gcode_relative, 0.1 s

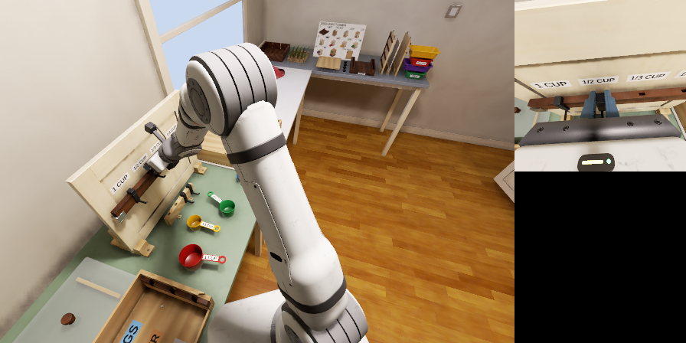R 621 350 301, 41 67 -62, 85 -53 0, 15. Base. Camera 2 131 838, 67 -17 -72, -24 -97 0

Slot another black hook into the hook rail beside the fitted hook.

G91 G1 X1.1 Y1.7 Z-0.6 A0.0 B0.0 C0.0 S0.0
